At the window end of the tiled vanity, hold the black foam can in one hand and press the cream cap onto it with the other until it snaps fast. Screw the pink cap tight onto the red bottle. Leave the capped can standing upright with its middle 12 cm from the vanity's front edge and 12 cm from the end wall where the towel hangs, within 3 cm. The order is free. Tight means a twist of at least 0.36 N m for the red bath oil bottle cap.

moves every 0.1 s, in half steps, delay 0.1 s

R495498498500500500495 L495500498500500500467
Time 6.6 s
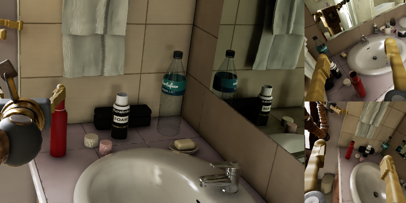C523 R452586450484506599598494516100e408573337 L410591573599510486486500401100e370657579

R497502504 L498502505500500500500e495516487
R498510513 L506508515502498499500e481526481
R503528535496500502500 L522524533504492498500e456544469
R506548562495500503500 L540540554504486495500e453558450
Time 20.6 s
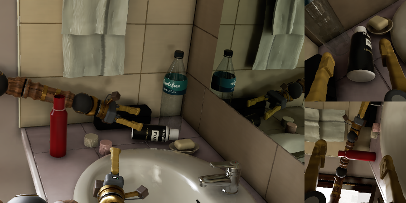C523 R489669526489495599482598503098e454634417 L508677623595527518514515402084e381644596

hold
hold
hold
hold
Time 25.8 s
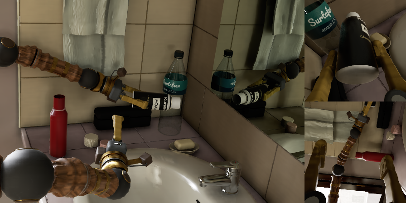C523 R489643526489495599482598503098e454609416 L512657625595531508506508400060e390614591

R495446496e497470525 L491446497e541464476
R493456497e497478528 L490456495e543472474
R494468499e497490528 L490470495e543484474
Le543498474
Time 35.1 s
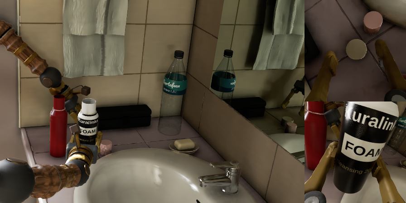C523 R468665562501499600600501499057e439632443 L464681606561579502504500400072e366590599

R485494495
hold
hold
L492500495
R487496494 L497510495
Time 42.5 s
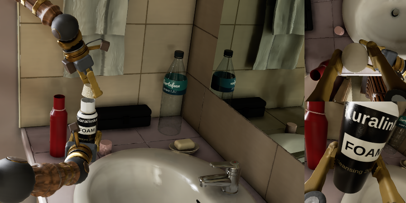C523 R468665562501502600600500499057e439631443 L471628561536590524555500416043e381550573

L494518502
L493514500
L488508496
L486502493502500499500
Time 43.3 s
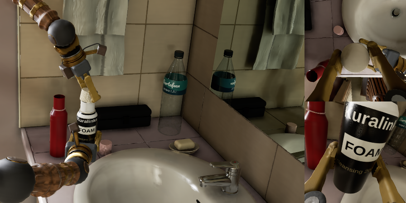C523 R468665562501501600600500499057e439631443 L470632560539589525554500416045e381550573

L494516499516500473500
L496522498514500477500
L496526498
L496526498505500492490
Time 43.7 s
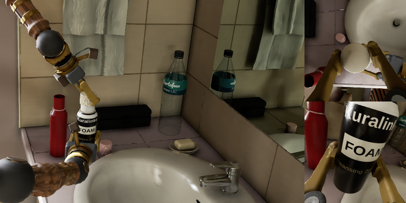C523 R468665562501502600600500499057e439631443 L469635560551579533555499416046e381547570

L494520499
L494514499
hold
hold
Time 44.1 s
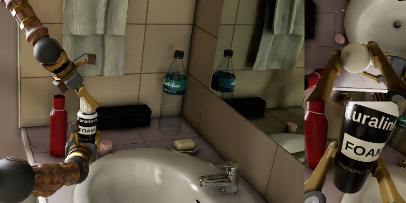C523 R468665562501502600600500499057e439631443 L469638560552578533555499416045e383548570

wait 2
L496504500
L496508500
L496516500
L496520500e539526501
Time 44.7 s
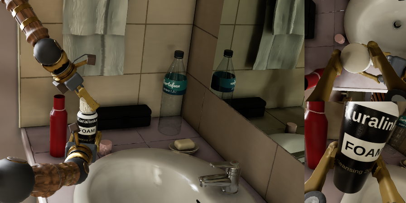C523 R468665562501502600600500499057e439631443 L470638560552578533554499416045e383548570

R490494492500500500500 L496522500
L494522502
L494518502
L494512502
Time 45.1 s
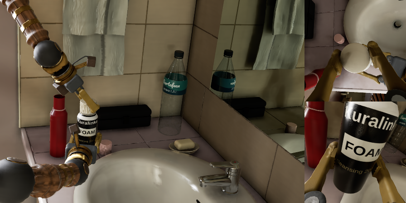C523 R468666562501502600600501499057e439631443 L470639560553578533554499416045e384549570

R490484495 L494502502
L494494502
L494492502
hold
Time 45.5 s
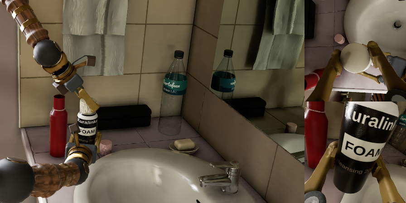C523 R468665562501502600600501499057e439631443 L470639560553578534554499416045e383549570

L496498500
hold
hold
hold
L496502500500500500538
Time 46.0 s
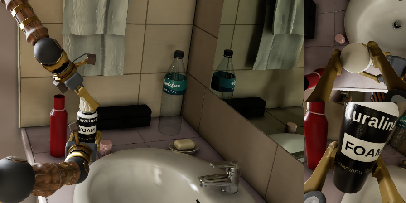C523 R468664563501501600600500499057e439631443 L469638560552579533555499416045e383548570

hold
hold
hold
hold
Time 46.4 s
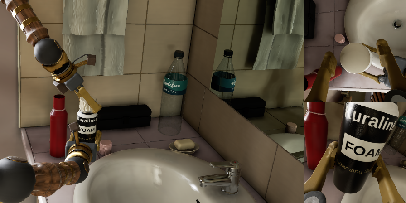C523 R468664563501502600600500499057e440631443 L469638560552579533554499416084e383549570

hold
L496506498
L496520498
L496542498
L496564500e563546502
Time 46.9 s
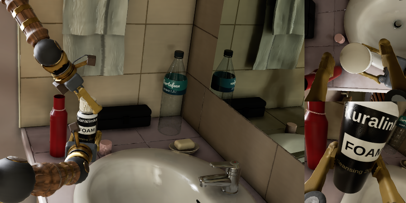C523 R468665562501502600600500499057e440631443 L470640560552579533554499416084e385550570

L496572500e567554504
L496566500
L496548500500500500466
L496526500
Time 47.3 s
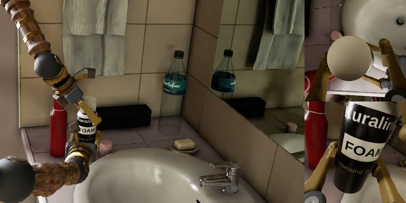C523 R468665563501502600600500499057e440631443 L470649560552579533555499416084e389554572

hold
hold
L494500499
hold
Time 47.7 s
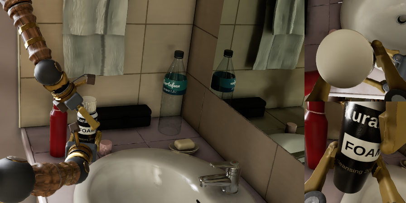C523 R468665562501502600600500499057e439631443 L470653560552579533554499416059e391556572

hold
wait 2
R490498492500500500537
hold
hold
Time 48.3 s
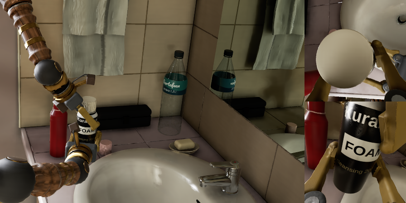C523 R468665562501502600600500499059e439631443 L470653560552579533554499416059e391556572

hold
hold
hold
R492498488 L496498505
R492498481 L495498515
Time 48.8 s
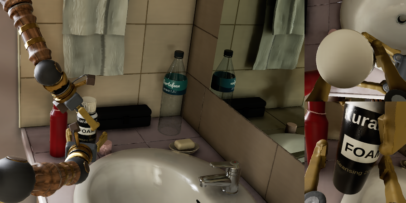C523 R468665562501502600600500499095e439631443 L470653560552579533554499416059e391557572

R493498464 L501496535504502502500
R493500445499500503500 L509492561509508506500
R492500429502498503500 L523486587520516516500e523504485
R493500419503498505500 L540480610532526524500e539504472
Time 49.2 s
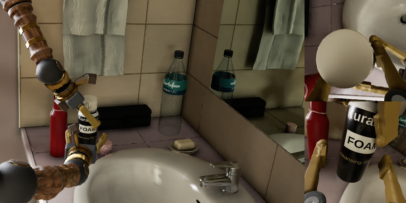C523 R468664559501502600600500499095e442631438 L471653565552579534553501415059e390557573

R492500424 L548474619542540532500e551508465
R493498438502498503500 L548474619548554538500e553518471
R492498458 L532478608548570538500e537526490
L508488597546584537500e515532516
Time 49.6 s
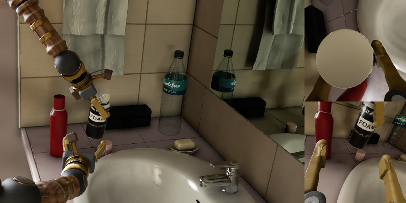C523 R468665546500501600600502500095e447632424 L479650585545579540530529409059e393555570

L486498585541594533500e492534539
L468504576538600530500e474536552
L459514558530590521500e488522529
L451522539518566512500e530494473
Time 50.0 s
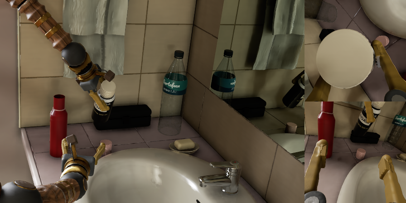C523 R468664545499500600600503501095e447631423 L478650599550580534477550416059e386557577

L448524527507540503500e610470372
R494500494 L452510522502524499500e629478354
L447506518494512494500e588500412
L412522514470492491500e511518510
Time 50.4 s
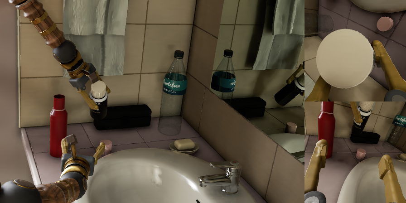C523 R468665545499500600600503501095e447631423 L473653605555580524456552427059e395551564

L377540520448474486500e464526569
L358552520427456483500e447536587
L359558515421446485500e456544579
L376562511427448490500
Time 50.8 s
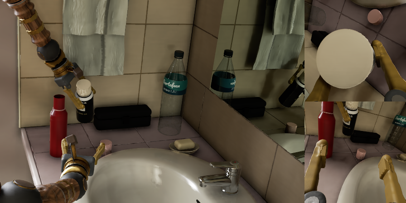C523 R468665545499500600600503501095e447631423 L456659608560580509470532410059e385553573

L398562509442458495500
L432556506463474498500
L459550503480484499500
L480536499
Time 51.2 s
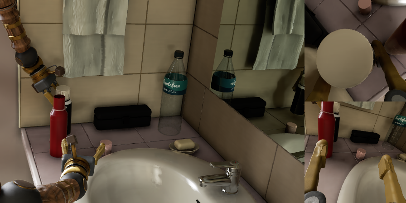C523 R468665545499500600600503501095e447631423 L442668610562579498491504400059e381558580

L490524499
L493512497500500500500
L494502499
hold
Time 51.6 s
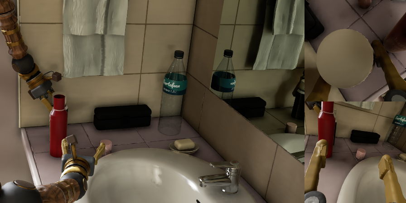C523 R468665545499500600600503501095e447631423 L440673610562579497495500400059e380562583

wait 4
R493500497
hold
hold
R493500497
hold
hold
L496498498500500500524
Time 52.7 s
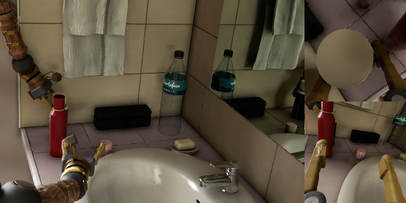C523 R468665545499500600600503501095e447631423 L440673610562579497494500400059e380562583

hold
hold
hold
L494494499
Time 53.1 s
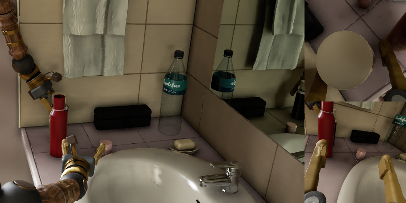C523 R468665545499500600600503501095e447631423 L440673610562579496494500400083e380562583

L494484499
L494468499
L496442500
L496416498498498501500
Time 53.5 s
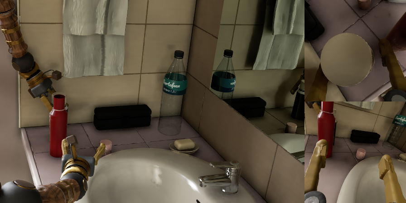C523 R468665545499500600600503501095e447631423 L440671610562578496494500400083e380561582

L493392490495492503500
L489378476487482509482
L484374458477464515500
L484382442465446523500
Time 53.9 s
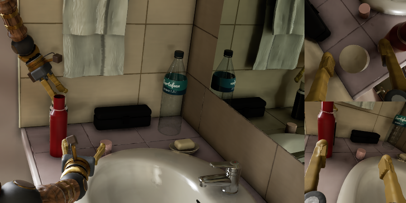C523 R468665545499500600600503501095e447631423 L439652607559580497502494400072e382546567

L495406434455424529500
L512438437448410534500
L538478452447396537500
L561510470449390535500
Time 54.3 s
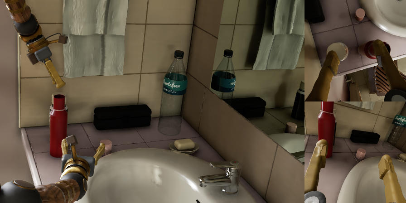C523 R468665545499500600600503501095e447631423 L440639598546589498548474416065e395540543

L579536482454384535500
L589552490458382534500
L591570493464380533500
L591584493469380530500
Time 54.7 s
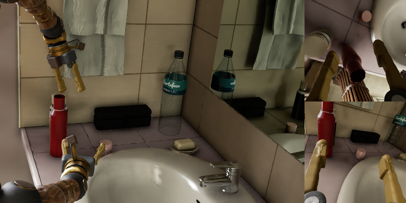C523 R468665545499500600600503501095e447631423 L452645596530595499588472461065e410551534

L589604494477380527500
L589618494481382526500
L588626496486384526500
L582624494489392524500
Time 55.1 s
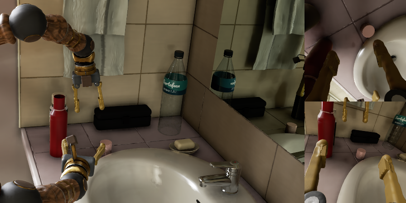C523 R468665545499500600600503501095e447631423 L467661595513599500596487526065e424573531

L567608497493406519500
L548586497497424514500
L528556496500448507500
L511530498500470504500
